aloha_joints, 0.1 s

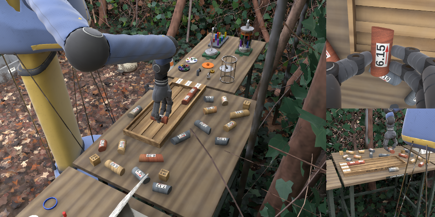R joints 77 60 -105 117 -75 -19 85, 561 -385 119, -3 -8 -100, 47 88 -8, 28, tips 0 -25 176, 15 26 178, -15 26 177. Torso joints 865. Base. Camera 606 -1409 953, -3 79 -61, 100 1 -4
[1.341, 1.040, -1.826, 2.046, -1.302, -0.328, 1.484, 0.18, 0.000, -0.025, 0.176, 0.015, 0.026, 0.178, -0.015, 0.026, 0.177, 0.865, 0.000, 0.000, 0.000]

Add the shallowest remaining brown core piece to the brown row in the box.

[1.360, 0.939, -1.853, 2.063, -1.315, -0.368, 1.162, 0.09, 0.000, 0.001, 0.164, 0.015, 0.005, 0.170, -0.015, 0.005, 0.170, 0.865, 0.000, 0.000, 0.001]
